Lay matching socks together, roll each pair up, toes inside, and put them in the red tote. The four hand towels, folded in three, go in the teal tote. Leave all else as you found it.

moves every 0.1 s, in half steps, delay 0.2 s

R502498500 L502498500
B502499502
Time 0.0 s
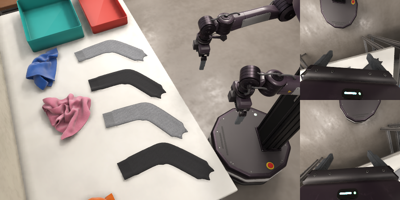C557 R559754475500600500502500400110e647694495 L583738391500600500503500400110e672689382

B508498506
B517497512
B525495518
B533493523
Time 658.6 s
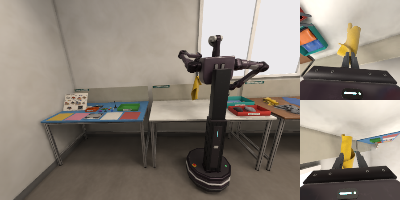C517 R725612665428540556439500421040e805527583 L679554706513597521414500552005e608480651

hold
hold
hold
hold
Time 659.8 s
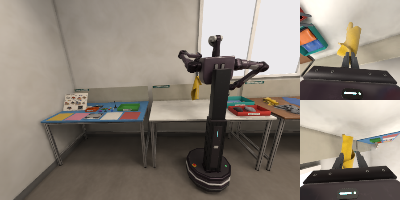C517 R725612665428540556439500421040e805527583 L679554706513597521414500552005e608480651

hold
hold
hold
hold
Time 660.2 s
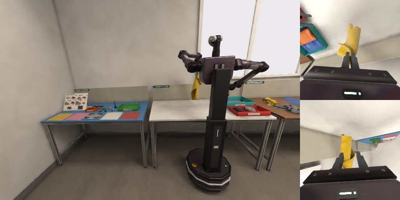C517 R725612665428540556439500421040e805527583 L679554706513597521414500552005e608480651

hold
hold
hold
hold
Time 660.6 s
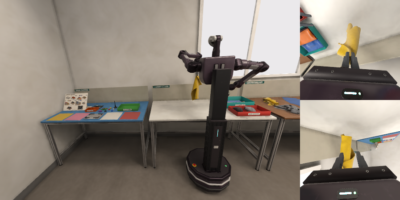C517 R725612665428540556439500421040e805527583 L679554706513597521414500552005e608480651

hold
hold
hold
hold
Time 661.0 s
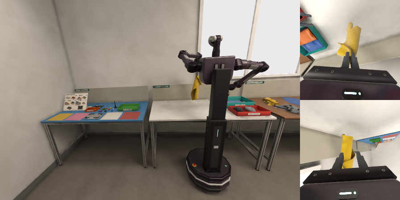C517 R725612665428540556439500421040e805527583 L679554706513597521414500552005e608480651

hold
hold
hold
hold
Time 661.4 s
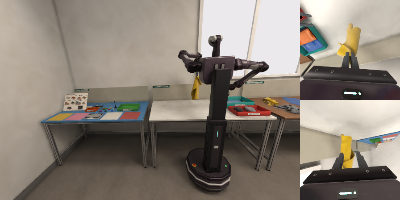C517 R725612665428540556439500421040e805527583 L679554706513597521414500552005e608480651

hold
hold
hold
hold
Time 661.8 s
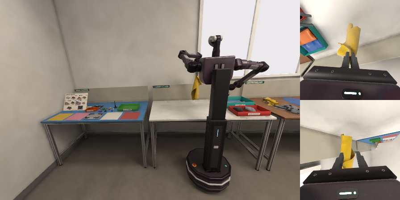C517 R725612665428540556439500421040e805527583 L679554706513597521414500552005e608480651

hold
hold
hold
hold
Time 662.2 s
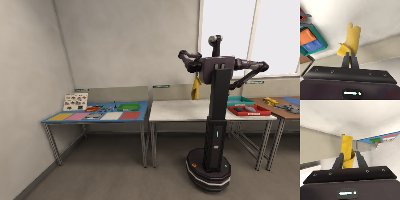C517 R725612665428540556439500421040e805527583 L679554706513597521414500552005e608480651

hold
hold
hold
hold
